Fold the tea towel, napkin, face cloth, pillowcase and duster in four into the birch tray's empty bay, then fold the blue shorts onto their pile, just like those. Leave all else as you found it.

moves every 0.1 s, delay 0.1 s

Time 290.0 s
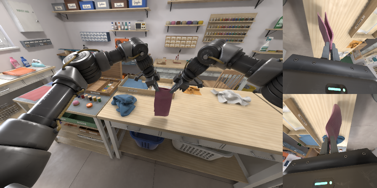C535 R549587374466588532477525406006e602535297 L529587379545588512524475594006e447536336

R497471507494500501500e461472502 L497471507494499502500e526472484
R497471508494501501500e456474501 L497471508495499502500e531474483
R497473507494501501500e450479502 L496472508495500501500e537479481
R497475506496500501500e454486501 L497475506496500501500e534485483
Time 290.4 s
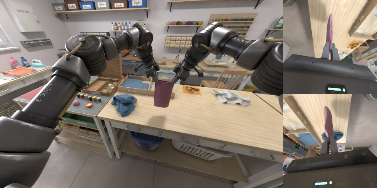C535 R548575377464590525476517404006e586523298 L528575382543590505524483596006e458524330

R498484503 L498485503
hold
hold
hold
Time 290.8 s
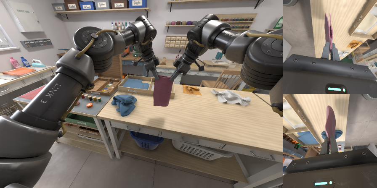C535 R547570379464590522477514404006e574520299 L527570384543590503524486596006e467520326

hold
R499500500
L499499499
L499499499
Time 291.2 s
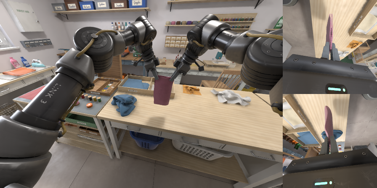C535 R547570379464590522476514404006e574520299 L527570384542590503524486596006e466520326

L499499499
hold
hold
hold
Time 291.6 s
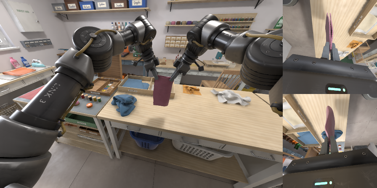C535 R547570379464590522476514404006e574520299 L527570383543590503524486596006e466519326

hold
hold
hold
hold
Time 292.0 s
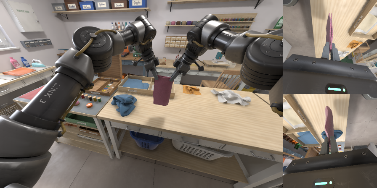C535 R547570379464590522476514404006e574520299 L527570383542590503524486596006e466519326

hold
B505500500
B515500500
B526500500
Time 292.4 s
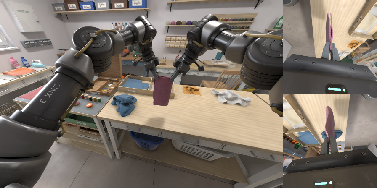C535 R547570379464590523476515404006e574520299 L527570384543590503524486596006e466519326

L501503505499500500500 B536500500
L501504505 B545500500
R501502502499500500500 B553500500
B559500500
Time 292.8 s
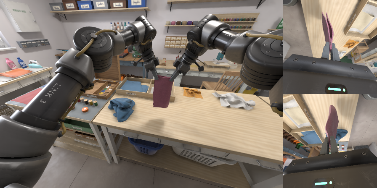C535 R547570379464590522476514404006e574520299 L527570384543590503524486596006e466520326

R500500500 B562500500
B564500500
B564500500
B562500501
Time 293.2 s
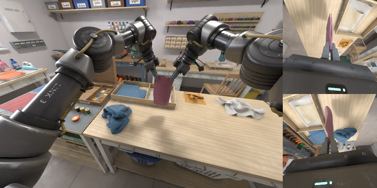C535 R547570379464591522476514404006e573520299 L527570383543590503524486596006e466519326

B558500501
B552500500
B544500500
B537500500
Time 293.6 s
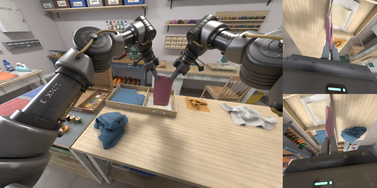C535 R547570378464591522476514404006e573520296 L527570383543590502524486596006e465519323

B527500500
B515500500
hold
hold
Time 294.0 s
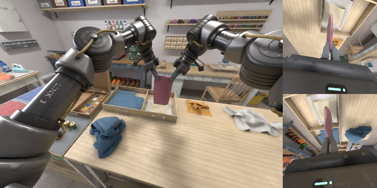C535 R547571378463591521476513404006e573520297 L527571383542590502524487596006e466519324

hold
hold
hold
hold
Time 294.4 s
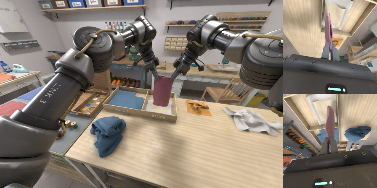C535 R547570379464591522476514404006e574520299 L527570384543590503524486596006e466519326

R500500500
hold
hold
hold
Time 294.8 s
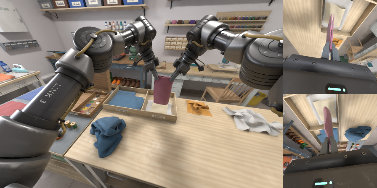C535 R547570379464591522476514404006e573520299 L527570383543590503524486596006e466520326

hold
hold
hold
L500499499
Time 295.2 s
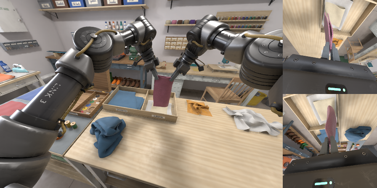C535 R547570379464591522476514404006e573520299 L527570383543590503524486596006e466519326

hold
hold
hold
hold
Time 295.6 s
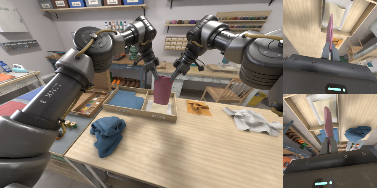C535 R547570379464591522476514404006e573520299 L527570383543590503524486596006e466519326

hold
hold
hold
hold
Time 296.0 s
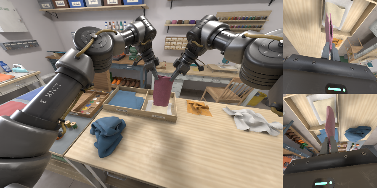C535 R547570379464591522476514404006e573520299 L527570383543590503524486596006e466519326

hold
hold
hold
hold
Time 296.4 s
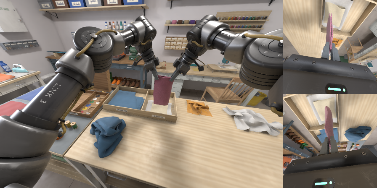C535 R547570379464591522476514404006e573520299 L527570383543590503524486596006e466519326

hold
hold
hold
hold
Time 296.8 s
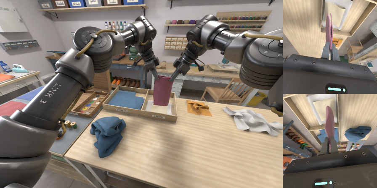C535 R547570379464591522476514404006e573520299 L527570383543590503524486596006e466519326

hold
hold
hold
hold
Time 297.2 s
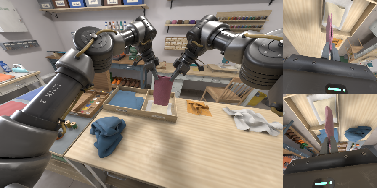C535 R547570379464591522476514404006e573520299 L527570383543590503524486596006e466519326

hold
hold
hold
hold
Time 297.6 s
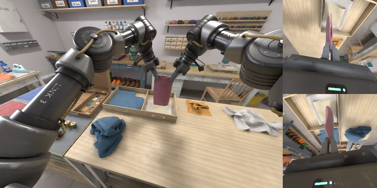C535 R547570379464591522476514404006e573520299 L527570383543590503524486596006e466519326

hold
R499505497499500500500 L499505497499500500500
R498509494498500501500 L498510495498500501500
R498513493497500501500 L497513494497500501500e490502504
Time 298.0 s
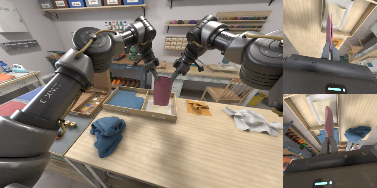C535 R547571378464591521476513404006e574520299 L527571383543590502524487596006e466520326

R498513493496500501500e508503501 L497512494496500501500e490501503
R498513493496500501500e508503500 L497513493496500501500
R498512493496500501500e509502500 L497512493496500501500
R499512495e507505501 L498512495
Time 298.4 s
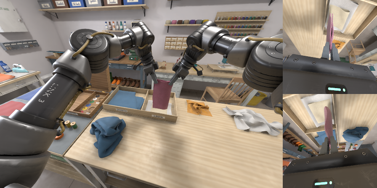C535 R546577375462591516476507403006e578522299 L526577380541591497524493597006e462521328

R500512497498500500500e505506502 L499512497
R500512498 L499512499499500500500
R500511499499500500500 L499511500498500500500
R500511499499500500500 L499511499
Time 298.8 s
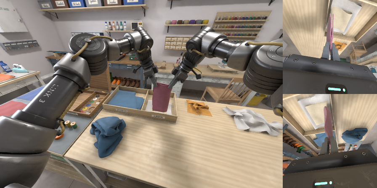C535 R545581374462591515476506403006e580524299 L525581379541591495524494597006e460523329

R500511498498500500500 L500511498
R500511498 L500510499499500500500
R500510499499500500500 L499510499
R500506500 L499507499499500501500
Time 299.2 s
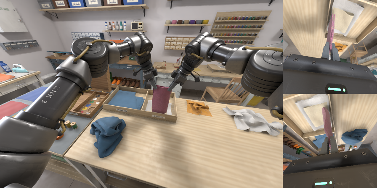C535 R545586374462591513476504403006e581527301 L525586379541591494524496597006e459527331

hold
R500500499
hold
hold
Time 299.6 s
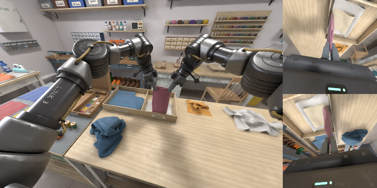C535 R545587374461591513476504403006e581527301 L525587379540591493524497597006e460527331

hold
hold
hold
hold
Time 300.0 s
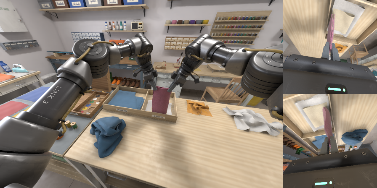C535 R545587374461591513476504403006e581527301 L525587379540591493524497597006e460527331

hold
R500503500 L500503501501500499500
R501507502501500500500 L500507502502500499500
R501510503502500500500 L500510503
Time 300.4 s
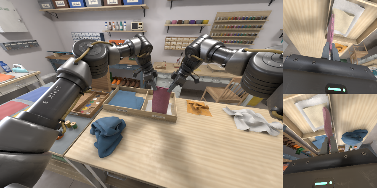C535 R545588374461591513476504403006e581527301 L525588379541591494524496597006e459527332

R501510503503500499500 L500509503502500500500
R502508505504500499500 L501508505504500499500
R502506507505500499500 L502506507506500499500
R502504509506501499500 L502505509506500498500
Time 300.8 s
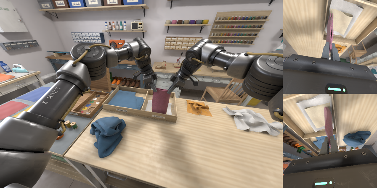C535 R546592376462591517476508403006e585530301 L526591381541591498524491597006e456530333

R502504510507500498500 L502504510506500498500
R504505513508500498500 L503505513507500498500
R504507516508500498500 L504506516508500499500
R505507518508500498500 L504507518509500498500
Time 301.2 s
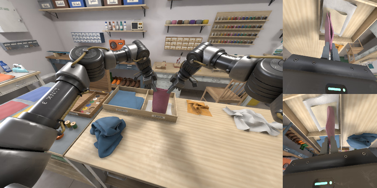C535 R547594381465590526476518405006e588532301 L527593385544590506524482595006e454532334

R504507518509500498500 L504507518509500498500
R504507516509500498500 L503507517509500498500
R503508514509500498500 L503508515508500498500
R504508514508500498500 L503509514508500498500
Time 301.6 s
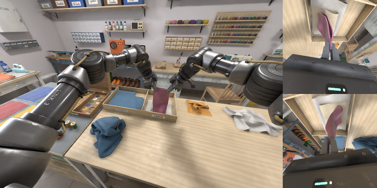C535 R549597387467587536477530407006e590535301 L529597392546587516524470593006e453535335

R504509514508500498500 L503509514509499498500
R504509514508500498500 L503509514509499498500
R503509513508500498500 L503509514508500498500
R503510512508500499500 L503509513508500498500
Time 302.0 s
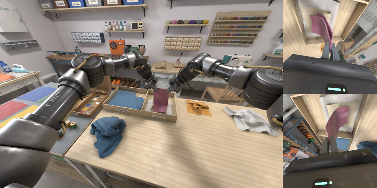C535 R550601394470583547479542412006e592539302 L530601399549583527522458588006e451540337

R503511511508500499500 L503511511507500498500
R503513510507500499500 L502512510507500498500
R502512510507500498500 L502512510507500498500
R502512510507500498500 L502513510507500498500
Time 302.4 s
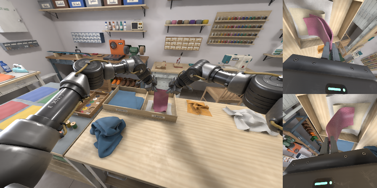C535 R551606398471579554479550416006e594544302 L531605403551579535521449584006e449544338

R502512509506501498500 L502513509506500499500
R502512507505501499500 L501512507505500499500
R501512504 L501511504
R502511502502500500500 L500511503502500499500
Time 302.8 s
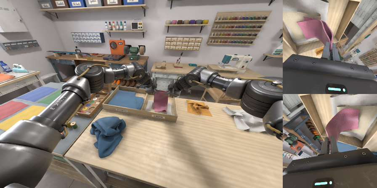C535 R552611401473576560480556420006e595549303 L532610406552576540520444580006e448549339

R501511502502500500500 L501511502
R501512502502500499500 L500512502502500500500
R501511502 L500511502
R500507501 L500508501
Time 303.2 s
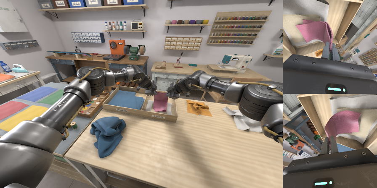C535 R553615402474574561480558421006e596552303 L532615407552575541520442579006e448552339

R500503500501500500500
hold
hold
hold
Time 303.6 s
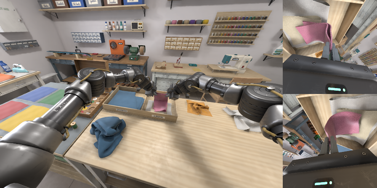C535 R553616402473574562480559421006e596553303 L532616407552575541520442579006e448553340

hold
R500508498e502501499 L500507498502500499500
R500516496502500500500 L500515496
R501521494503500499500 L500521495503500499500e496510502
R501520494 L501520495e496510501
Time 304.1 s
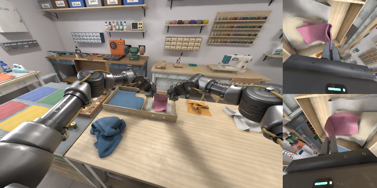C535 R553620401474573563480560422006e598555303 L532620406553573543520440578006e447556340

R501517494500500500500 L501517493e498507501
R500513493498500501500 L500513492498500500500e498506500
R499510492497500501500 L499511492497500501500e500504500
R499510491497500501500 L499511492497500501500
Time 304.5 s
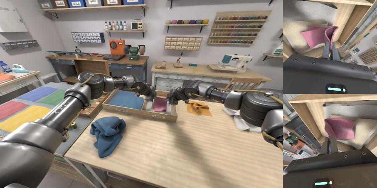C535 R553625399474573563481560422006e599557302 L533625404553573543519440577006e446557340

R500511492497500500500 L499511492497500501500
R500512492497500500500 L499512492496500501500
R499511492496500501500 L499510492495499501500
R499509491495500501500 L499509492495499501500
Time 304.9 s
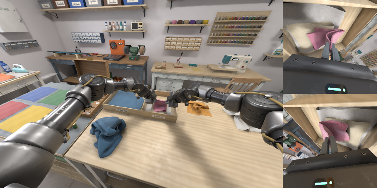C535 R552630396473575560480556420006e600559302 L532630401552576540520444580006e446560340

R499509491494500501500 L499509490495500501500
R499508491494500501500 L499508490494500502500
R499509490494500502500 L498509490494500502500
R499508491494500502500 L499508491495500501500
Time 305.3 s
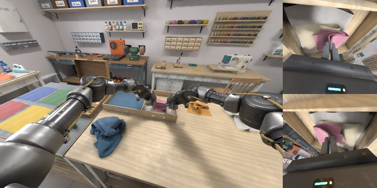C535 R552634392472579554479550416006e600561302 L532634397550579534521450584006e447561340

R499506494 L499506494497500501500
hold
L499500500499500500500
hold
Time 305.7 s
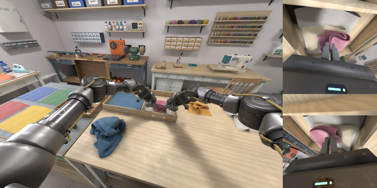C535 R552637390470581550478545414006e600562302 L531637395549581531521455586006e448561340

hold
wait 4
R500499498499500500503 L500499499500500500503
R500499497498500500511 L500499497499500501511
R500499497 L499499497
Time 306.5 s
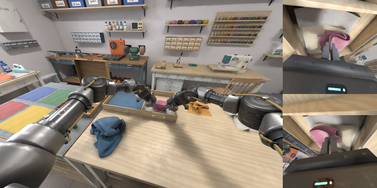C535 R552636390470582549478545413006e600561302 L531636395549582530521455587010e448561340

R499499497499500500516 L500499497498500500509
R499499497499500500500 L499499497498500500500
R499498497498500501500 L499498496498500500500
R499494495497500501500 L498494495497500501500
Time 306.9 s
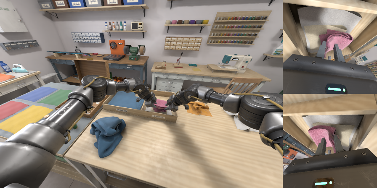C535 R551636389470582548478543413026e600561302 L531636394549582528522457588026e448561340

R499489493496500501500 L498489494496500501503
R499485492496500501500 L498485493496500501500
R500485492496500501504 L497485492496500501500
R499485492496500501500 L497485492496500501500
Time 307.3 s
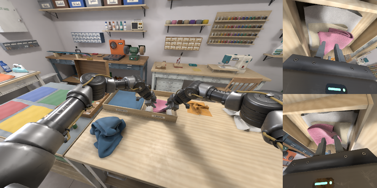C535 R551633386469584544478539411026e600558302 L530633392548584525522461590029e447558340

R500485491496500500510 L496485492496500501507
R503482486495500499500 L491482488496500503500
R507480478494501498506e508477494 L485480484496500504506
R509477474494501497500 L481478480496499505500
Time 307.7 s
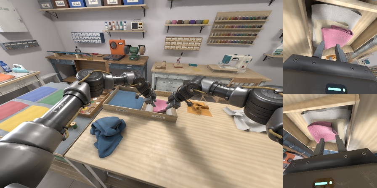C535 R551627382469586539477533409036e601553301 L528626388546586520523467592036e446553340

R509478473494501497506 L480477480496499506506
R508478474494501497500 L481477480496499506500e489475496
R508479474494501497506 L481478481496499506506e490475495
R509478474494501497500 L481479481496499506500
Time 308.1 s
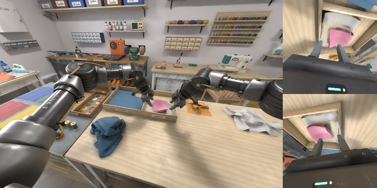C535 R555617371473591532477526406054e607542297 L520616380539591516524474594054e439542338

R509478474493501497506 L480478481496499506506
R508477474493501497500 L481478480495499505500
R508479475494501497500 L482479481496499505500
R505486484 L488487488
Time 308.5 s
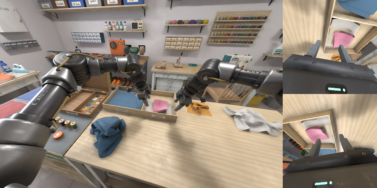C535 R558607361477594525476519405060e610534293 L512608372531594511524481595060e435534336

R502495493498500499500 L495495495499500502500
hold
hold
hold
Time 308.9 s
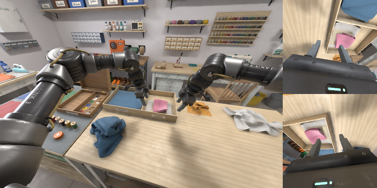C535 R559605358478595522476517404060e610533292 L509605370529595510524483596060e434533336

hold
hold
R500499499 L501499499
hold
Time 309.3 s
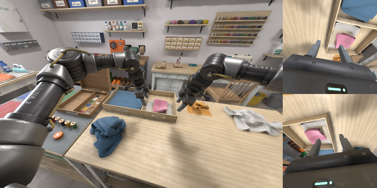C535 R559605358479595522476517404060e610533292 L510605370529595510524483596060e434533336

hold
hold
R504499497 L509509504499499502485
R509498495 L518519509499499505470
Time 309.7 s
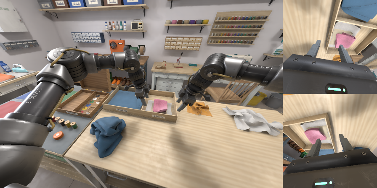C535 R559605357479595522476517404060e610532292 L510605370529595510524483596060e435533336

R513497494 L524526512498499507500
R515497494 L525525513499499507460
R513497494 L523525512499499507472
R511496494 L522525512499499507471
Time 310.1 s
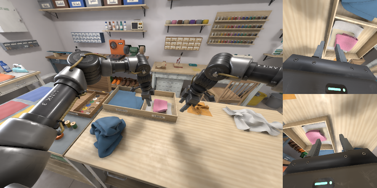C535 R563604355478595522476517404060e613532289 L518614374521597508524487596029e450537336

R511496494 L522525512498499507500
R512496494e509495492 L522526512499499507500
R509498496 L520528509500500505500
L515531506500500504500
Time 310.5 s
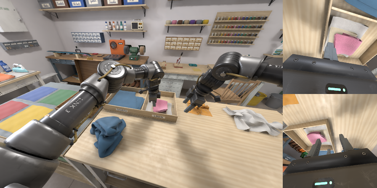C535 R569603353479595522476517404060e618531286 L528625379511599506524492597000e480548330

L511534505e537536483
L510533505500499502500e533536481
L507528504e519526489
L504521502e505514496
